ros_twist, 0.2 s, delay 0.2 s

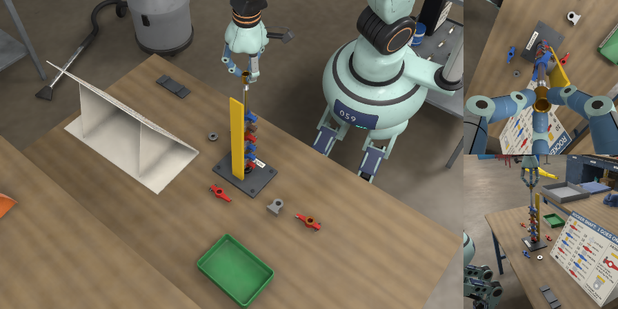R 384 -197 404, 0 0 -100, 99 -13 0, 16, tips 0 -15 146, 14 8 146, -15 8 146. Base. Camera 1076 217 1171, -49 -33 -80, -53 85 -2

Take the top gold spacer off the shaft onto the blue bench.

twist: {linear: {x: 0.002, y: 0.011, z: 0.004}, angular: {x: 0.00, y: 0.00, z: 0.00}}
gripper: {position: 0.001}
thumb: {thumb_x: 0.000, thumb_y: 0.000, thumb_z: 0.000}
index: {index_x: 0.000, index_y: 0.000, index_z: 0.000}
middle: {middle_x: 0.000, middle_y: 0.000, middle_z: 0.000}
cmd_vel: {linear: {x: 0.000, y: 0.000}, angular: {z: 0.00}}
